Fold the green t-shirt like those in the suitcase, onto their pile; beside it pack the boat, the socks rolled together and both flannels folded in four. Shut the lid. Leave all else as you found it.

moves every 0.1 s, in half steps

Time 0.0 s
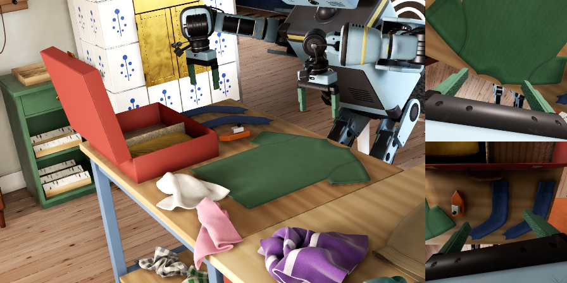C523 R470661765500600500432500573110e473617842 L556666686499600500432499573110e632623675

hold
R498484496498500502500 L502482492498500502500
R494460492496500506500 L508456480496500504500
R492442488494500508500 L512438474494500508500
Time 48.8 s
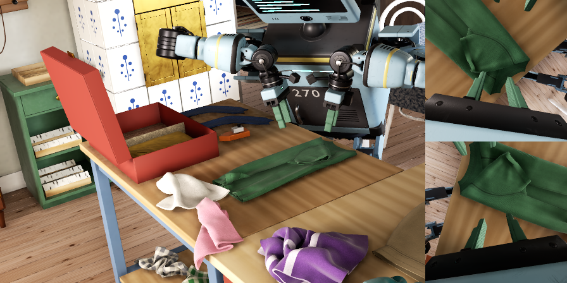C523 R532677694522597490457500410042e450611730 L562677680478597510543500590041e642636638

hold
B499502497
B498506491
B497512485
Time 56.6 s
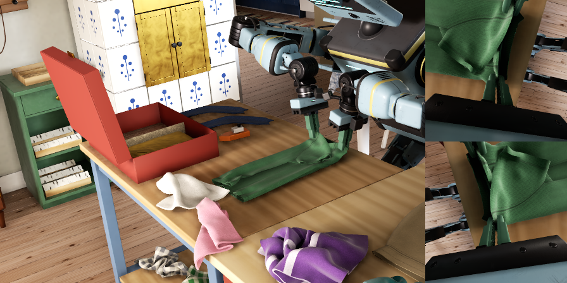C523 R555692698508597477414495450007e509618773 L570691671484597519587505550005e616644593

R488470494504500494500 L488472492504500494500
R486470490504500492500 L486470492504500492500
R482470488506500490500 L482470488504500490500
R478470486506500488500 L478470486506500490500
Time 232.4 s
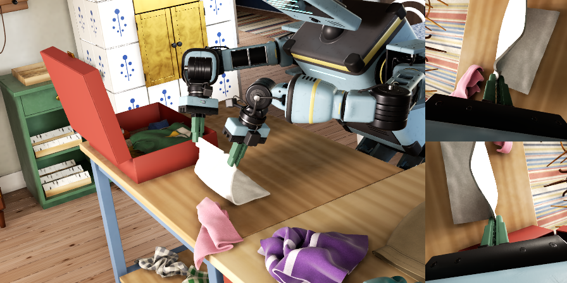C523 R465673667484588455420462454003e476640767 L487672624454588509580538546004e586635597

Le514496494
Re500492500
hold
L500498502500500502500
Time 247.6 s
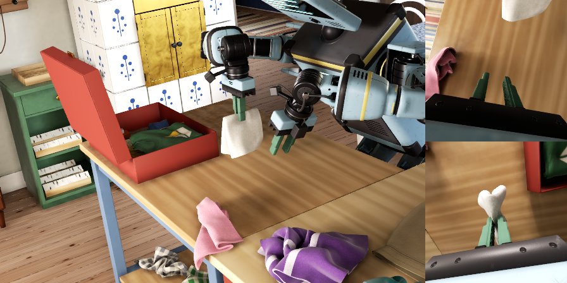C523 R498662676497600498450500587009e483621751 L519665622463587533585518549029e614633589

R514500550 L514472526510502506500
R516500548 L512474526510502506500
R516500548 L512474528510502504500
R516500546 L512474526510502504500
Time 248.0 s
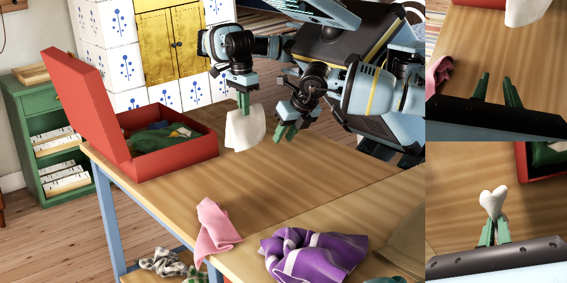C523 R501662687497600498450500587009e480621760 L522659628460582540585518550029e617633589

R510500530 L508482518506502504500
R504500512
hold
hold
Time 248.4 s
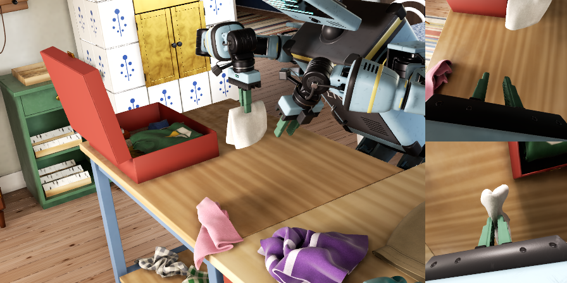C523 R503662691497600498450500587009e479622763 L523657630459581542585518549029e618633589

hold
hold
hold
R484480502494500498500
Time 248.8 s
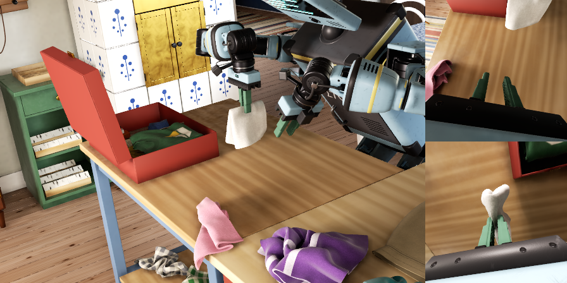C523 R502662691497600498450500587009e479622763 L523657630459581542585518549029e618633589

R468458504488498494500
R460448506486498492500
R460450504486500494500
R462450504486500494500e500484530
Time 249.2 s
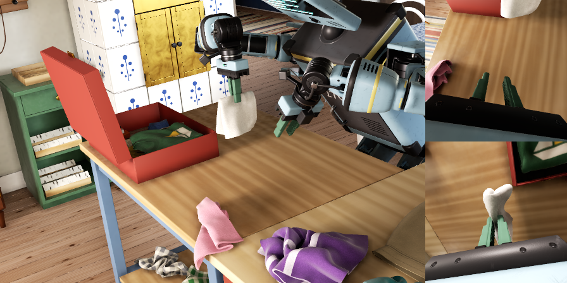C523 R496653691501599490450509586009e478621770 L523657630459581542585518549029e618633589

R466454504486498494500e500486530
R480470502e500494514
hold
R500500498
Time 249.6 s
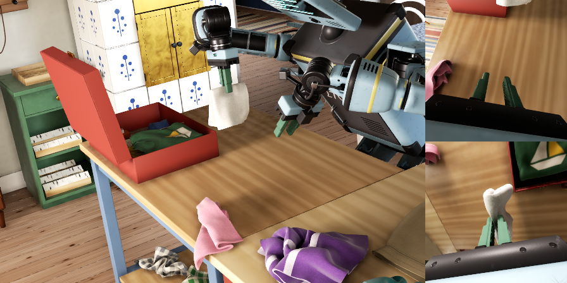C523 R490645692504598483450517585008e478619773 L523657630459581542585518549029e618633589

hold
hold
B501497500
B503492500
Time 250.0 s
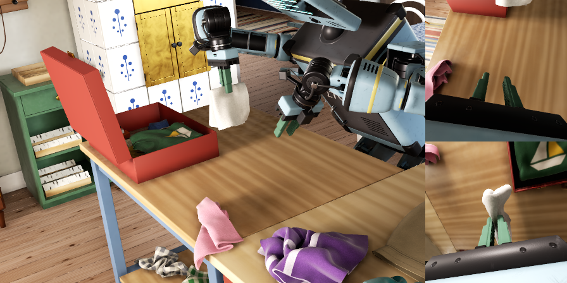C523 R490645692504598483450517585008e478619773 L523657630459581542585518549029e618633589

R498502502498500498500 B506485500
B508478499
B510473499
B511469499
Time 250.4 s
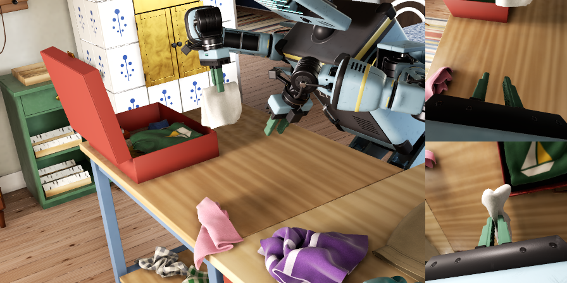C523 R482646698504598482450517585008e471619780 L515657636459581543585518549029e610633595

B512466500
B512466500
B512467499
B511469499
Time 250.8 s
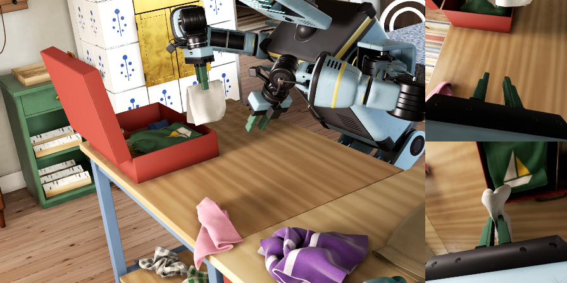C523 R470646709504598482450518585008e459619790 L503657647459581542585518549029e598633605

B510472499
B509477500
B507483500
B504489500
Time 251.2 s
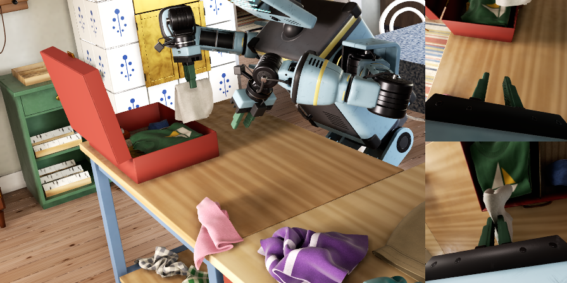C523 R462646716505598482451518585008e451619797 L494657654459581542585518549029e589633612

hold
hold
hold
hold
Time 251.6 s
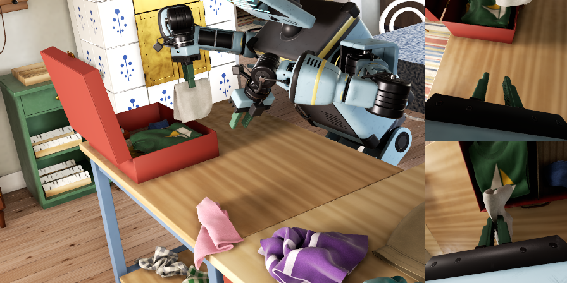C523 R461646716504598482450518585008e450619798 L494657654459581543585518549029e589633613

hold
hold
hold
hold
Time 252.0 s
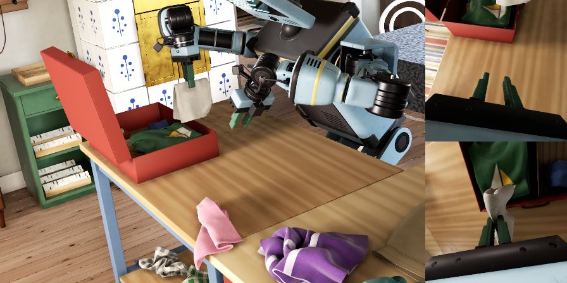C523 R461646717504598482451518585008e450619798 L494657654459581543585518549029e589633613

R476500504496500498500
R450500508492500496500
R440500512490500494500
R440500512490498494500
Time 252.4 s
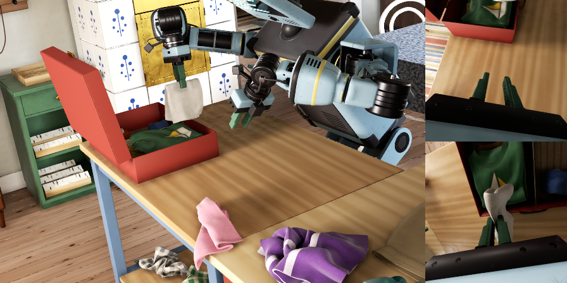C523 R453646718507597478451523584008e449622802 L493657654459581543585518549029e589633613

R442500510492498496500
R442500508492500496500
R442500510490500494500
R440500512490500494500
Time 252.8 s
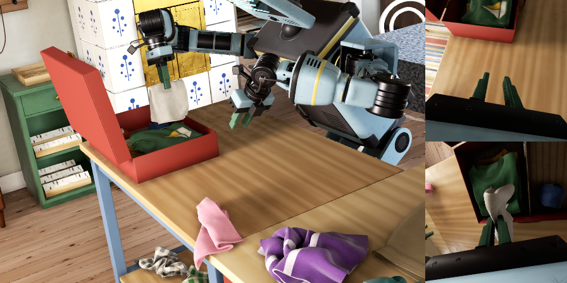C523 R440646720511595472451530582008e448625805 L494657654459581543585518549029e589633613

R440500510490500496500
R442500510492498496500
R442500510492498496500e502500506
R444500512490500496500e498502502
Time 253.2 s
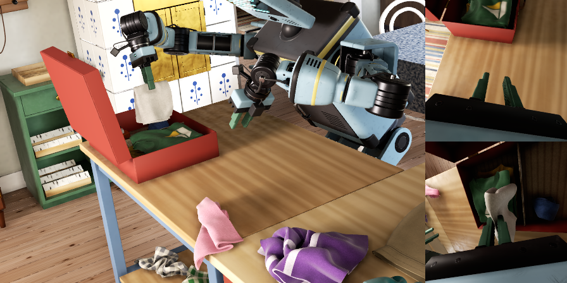C523 R427646723514593466452536580008e448626806 L494657654459581543585518549029e589633613

R446502514490500496500e498508500
R446508516490500494500e496508500
R450512520490500494500
R452516524488500494500
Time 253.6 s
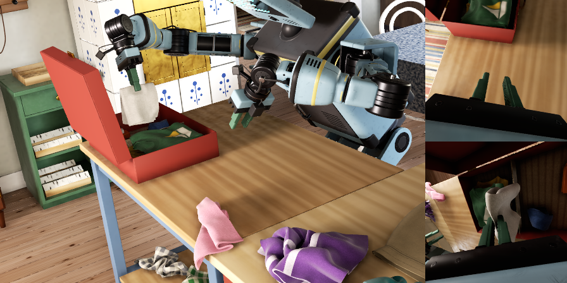C523 R417647726518590460453543577008e448628806 L494657654459581543585518549029e589633613

R456520528486500492500
R458522530486498492500
R458524530486498492500
R458524532486500492500
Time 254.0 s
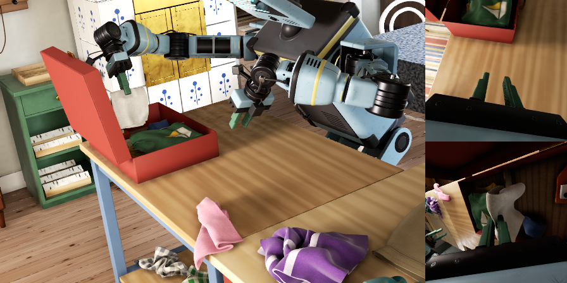C523 R406652733523584451455554571008e447632808 L494657654459581543585518549029e589633613

R460526532486500492500
R462524530488500494500
R476516518492500496500
hold
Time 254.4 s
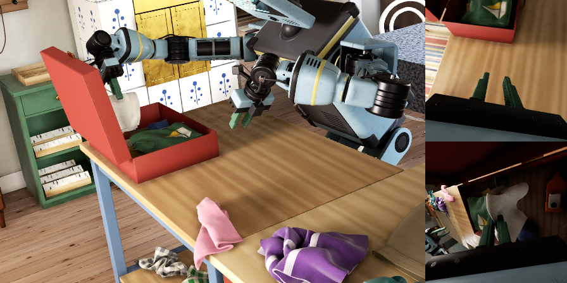C523 R398657739527578444458562567008e447636808 L493657654459581543585518549029e589633613

hold
hold
R500500502
hold
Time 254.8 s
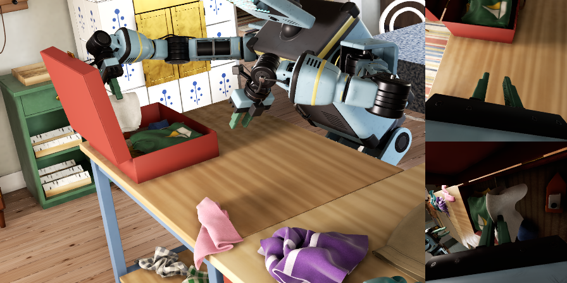C523 R399657739527578444458562567008e447636808 L494657654459581543585518549029e589633613

hold
hold
hold
hold
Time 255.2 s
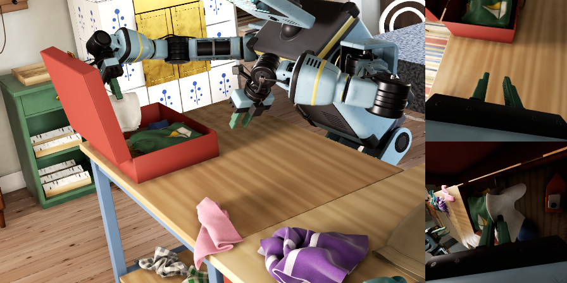C523 R399657739527578444458562567008e447636808 L494657654459581543585518549029e589633613

hold
hold
hold
hold
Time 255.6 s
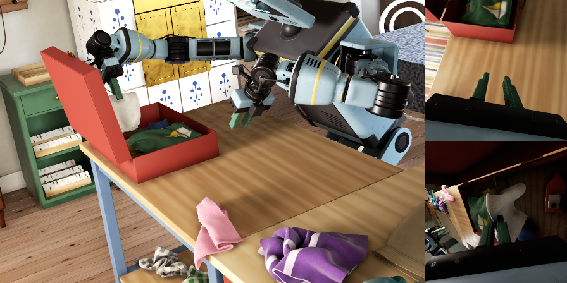C523 R399657739527579444458562567008e447636808 L494657654459581543585518549029e589633613

hold
hold
hold
hold
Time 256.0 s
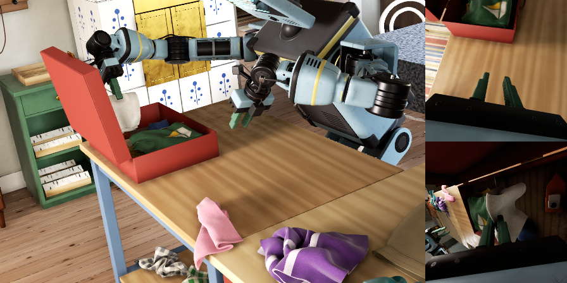C523 R399657739527579444458562567008e447636808 L494657654459581543585518549029e589633613

hold
hold
hold
hold
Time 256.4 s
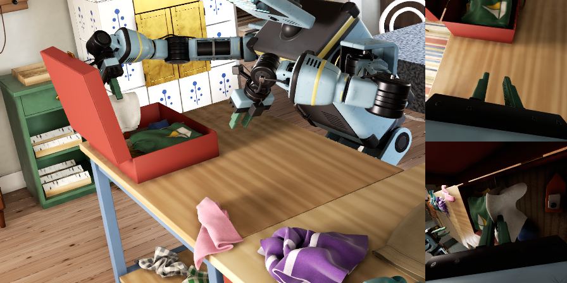C523 R399657739527579444458562567008e447636808 L494657654459581543585518549029e589633613

hold
hold
hold
hold
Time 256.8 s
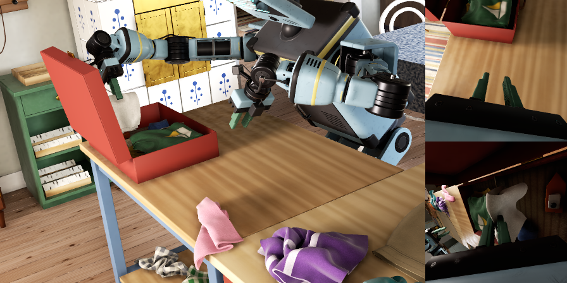C523 R399657739527579444458562567008e447636808 L494657654459581543585518549029e589633613

hold
hold
hold
hold
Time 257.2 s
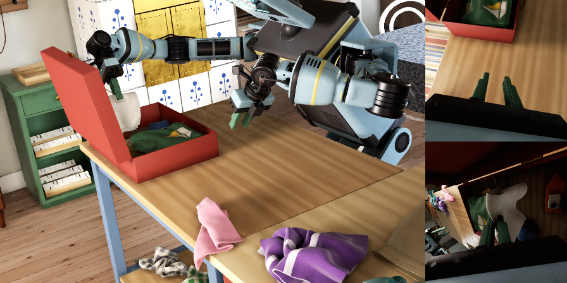C523 R399657739527579444458562567008e447636808 L494657654459581543585518549029e589633613

hold
hold
R502498494500500500500
R516486470506500504500
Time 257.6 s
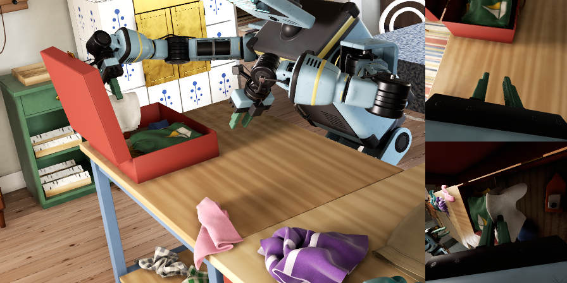C523 R399657739527579444458562567008e447636808 L494657654459581543585518549029e589633613

R530474444512500508500
R539472432514500508500e504468466
R537480434514502508500e504472462
R534490440512502508500e502480462
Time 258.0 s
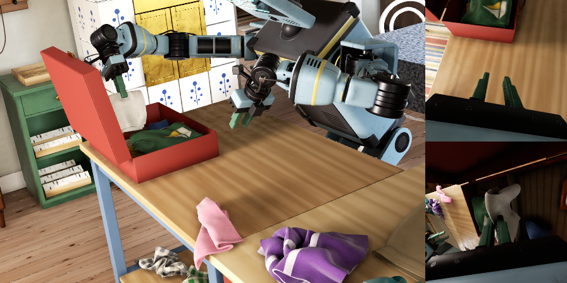C523 R406652726522585452455552573008e447630801 L494657654459581543585518549029e589633613

R534500442510500506500
R532508444510500506500
R530510446510500506500
R522514462508500504500
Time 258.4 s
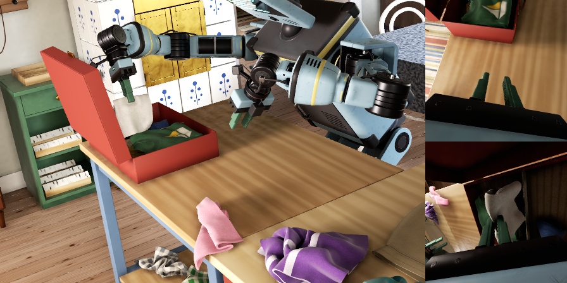C523 R413653713518589459453545576008e448629793 L494657654459581543585518549029e589633613

R512518480506500504500
R504522494
R502524498
R498528502
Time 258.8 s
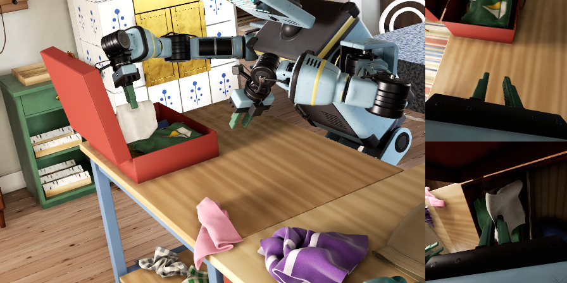C523 R414657711517591461453542577008e448631792 L494657654459581543585518549029e589633613

R496528508
R488520522496500498500
R478510536494500496500
R474506544494500496500
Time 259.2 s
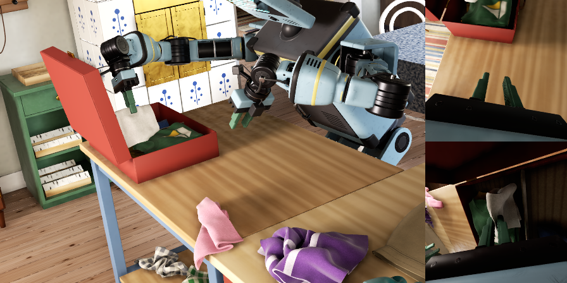C523 R412661715518589459453545576008e447634796 L494657654459581543585518549029e589633613

R476508542494500496500
R476510540494500496500
R478510538494500496500e498506528
R478512538494500496500e500504530
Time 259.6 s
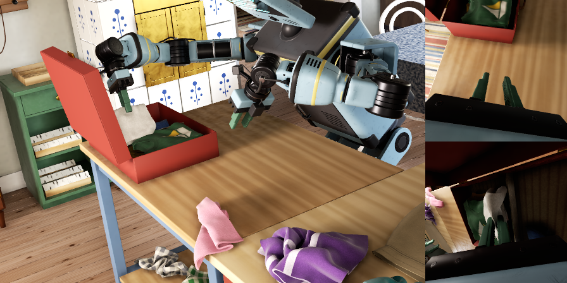C523 R407664724521587455455550574008e447637803 L494657654459581543585518549029e589633613

R478514536494500498500
R480518534496498498500
R482520534496498496500
R482520532496500496500
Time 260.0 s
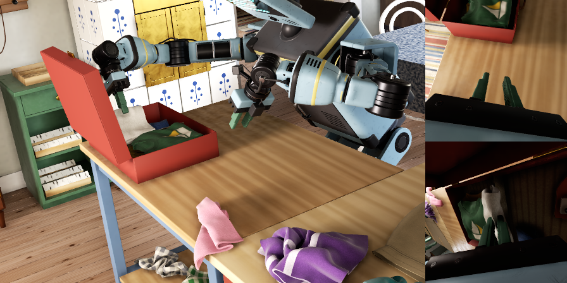C523 R402667732523585452455553572008e447639807 L494657654459581543585518549029e589633613

R482522530496500498500
R482522528
R484522528
R486526526
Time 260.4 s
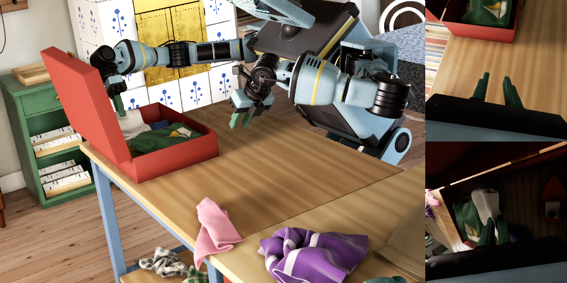C523 R399671737523584450456555571008e447641810 L494657654459581543585518549029e589633613

R484528526
R484528524
R488526522
R494518514
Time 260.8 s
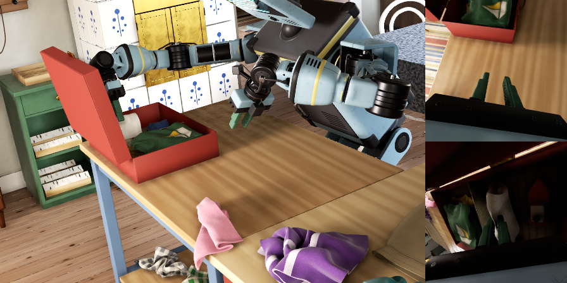C523 R396678743524584451456555571008e447644812 L494657654459581543585518549029e589633613

hold
hold
R500498498
hold
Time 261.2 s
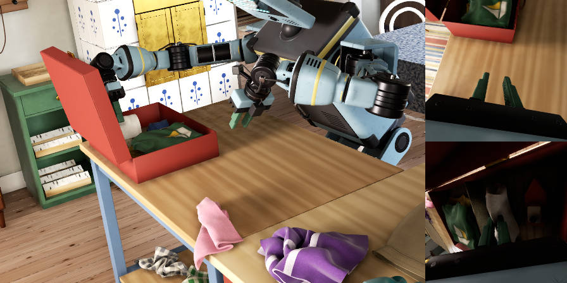C523 R395679744523584451456554571008e447644812 L494657654459581543585518549029e589633613

hold
R500496500
R504474494502500502500
R508450488506500504500
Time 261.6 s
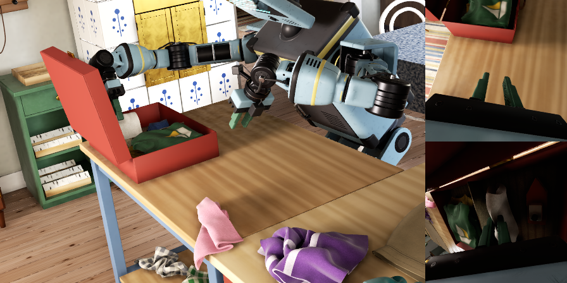C523 R396675743522585452455553572008e447643812 L493657654459581543585518549029e589633613

R512440480508500504500
R514442476508500504500
R518444470508500504500e502460480
R522446464508502504500
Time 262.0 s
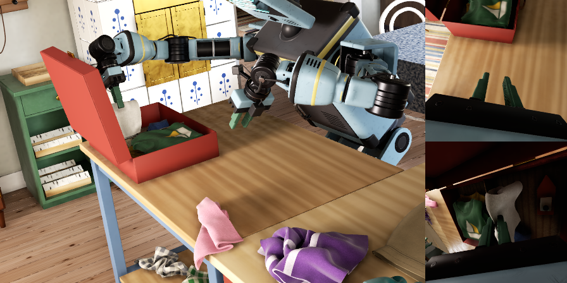C523 R399662737520588457454547575008e447636808 L493657654459581543585518549029e589633613

R528444454510502506500
R534444442510500506500
R537454436510500506500
R539468434510500506500
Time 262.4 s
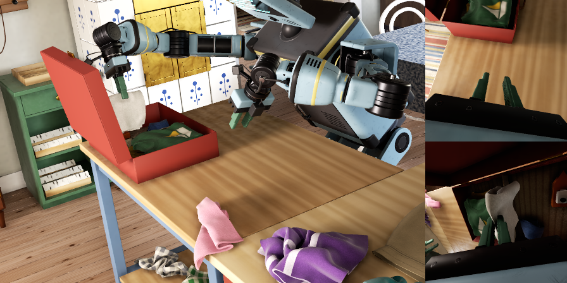C523 R406652725516592463453540579008e448628799 L494657654459581543585518549029e589633613

R541484430510500506500
R545496426510500506500
R543502426508502506500e514486450
R541502432506502504500
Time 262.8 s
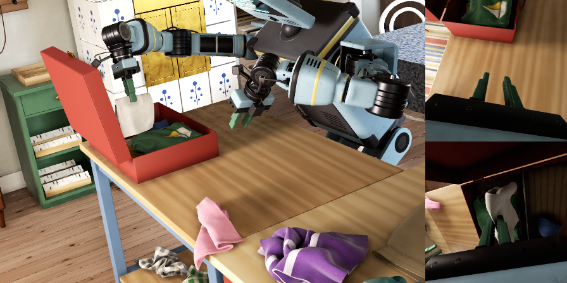C523 R415651709512594469452532581008e450625787 L494657654459581543585518549029e589633613

R528504454504500502500
R514508476
R504516492
R502522496
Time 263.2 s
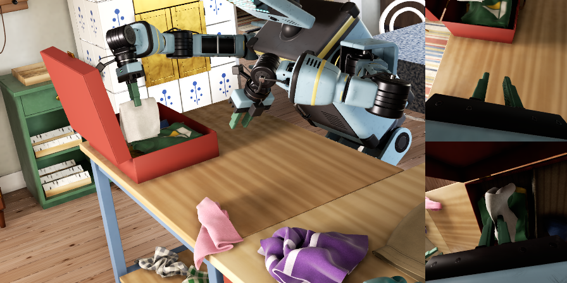C523 R418653704511595470451532582008e451625782 L494657654459581543585518549029e589633613

R500528498
R498530502
R490526516498500500500
R482520532496500498500
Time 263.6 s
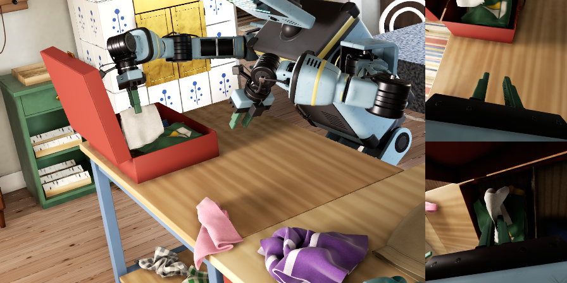C523 R417659706512594469452532581008e450629785 L494657654459581543585518549029e589633613

R478518538494500496500
R478522538494500496500
R480524534494498496500
R480526534494498496500e494516536
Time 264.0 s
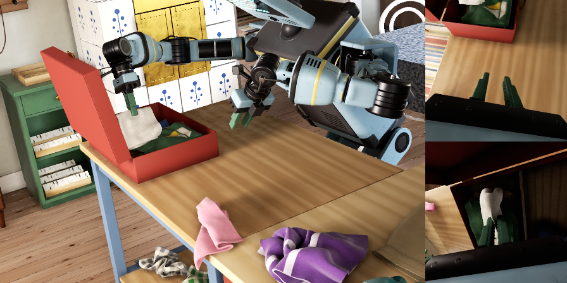C523 R413664714515592465452538579008e448633793 L494657654459581543585518549029e589633613

R482528532494500496500e494512536
R484530530494500496500e496520534
R484534528494500496500
R482534528494500496500
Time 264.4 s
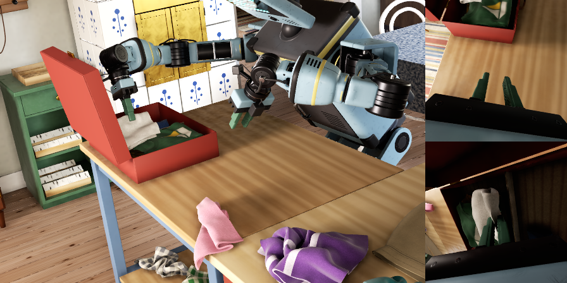C523 R409671720517590461453542578008e447637800 L494657654459581543585518549029e589633613

R484534526494500496500
R486530524494500498500
R488530524496500498500
R486530522496500498500
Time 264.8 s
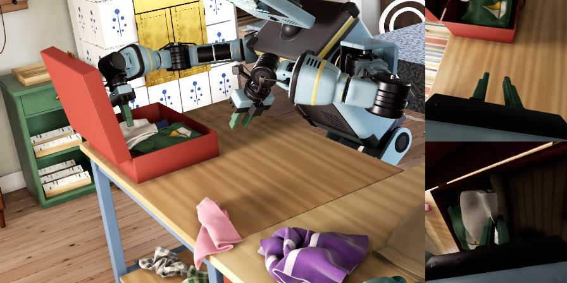C523 R406677725518589458454546576008e447642805 L494657654459581543585518549029e589633613

R486530522
R486526524
R486526524
R486524524
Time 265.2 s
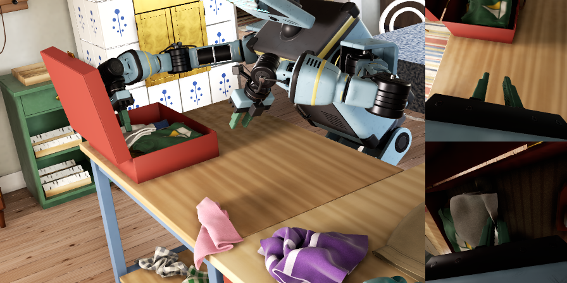C523 R403683731519588457454547576008e447645808 L494657654459581543585518549029e589633613

R486522524
R486520524
R486514524
R486508524
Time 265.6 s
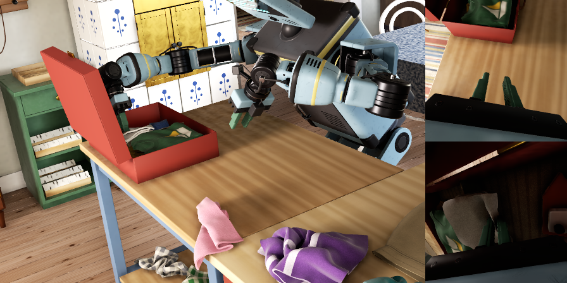C523 R400687736519588457454547576008e447647810 L494657654459581543585518549029e589633613

R486506524
R486506524502500500500
R486504524504500502500
R486502524504500502500e500490506
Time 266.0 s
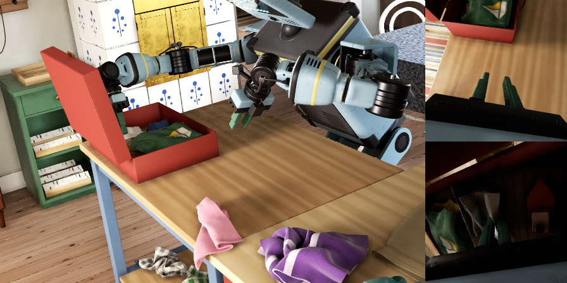C523 R397688741518589459454545577008e447647811 L494657654459581543585518549029e589633613

hold
R498500504
hold
hold
R498500500
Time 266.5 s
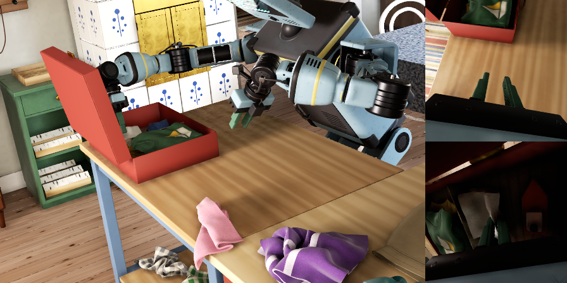C523 R396688743518590459454544577008e447646812 L494657654459581543585518549029e589633613

R496500504502500502500
R494500510504500504500
R494502512506500504500
R494502510506500504500
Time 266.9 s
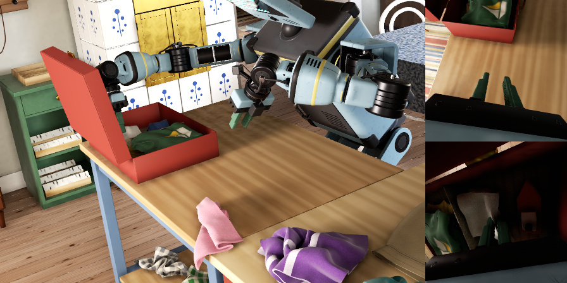C523 R395689745516591462453541578008e447646812 L494657654459581543585518549029e589633613

R494502508506500504500
R496502510508500504500
R496504510508500504500
R496502508506500504500
